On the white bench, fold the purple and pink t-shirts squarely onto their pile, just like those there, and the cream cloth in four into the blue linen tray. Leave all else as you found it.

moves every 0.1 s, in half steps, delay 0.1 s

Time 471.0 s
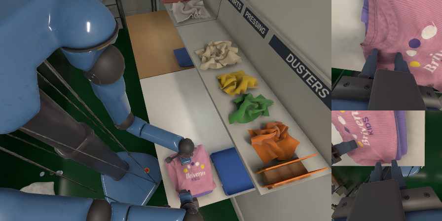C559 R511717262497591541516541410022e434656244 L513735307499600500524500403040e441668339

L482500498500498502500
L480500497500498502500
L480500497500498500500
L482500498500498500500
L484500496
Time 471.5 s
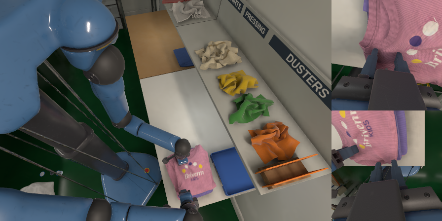C559 R511717262497591541516541410022e434656244 L508736306498600500526500403040e438667341

L486500497500498500500
L490500500
hold
hold
hold
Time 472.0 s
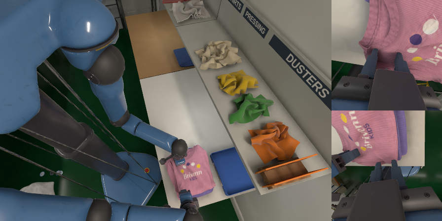C559 R511717262497591541516541410022e434656244 L505735306498600500527500404040e436667342

hold
L500482500
L503464503499500498500
L513446505500500494500
L527436509500500492500
L542442513499500489500
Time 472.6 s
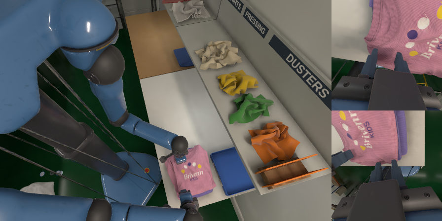C559 R511717262497591541516541410022e434656244 L507726306502600499527499404040e435667342

L553456517499500487500
L558472525503500488500
L555486534504502491500
L555490545506502491500
L552492554507502489500
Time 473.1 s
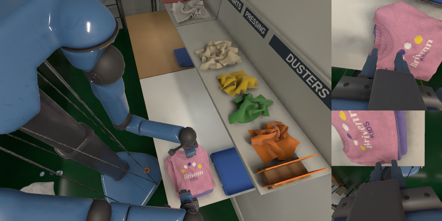C559 R511717261497591541516541410022e434656244 L522717313511599500526497403040e439668338

L550494558507502489500
L541498558506502491500
L534498548504502493500
L524500535
L514500520502500499500
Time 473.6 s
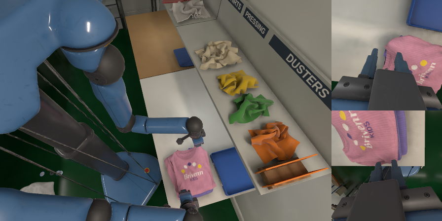C559 R511717262497591541516541410022e434656244 L533716327519598504524499403040e444668335

L503498505502500499500
hold
hold
L500500500
L500500498
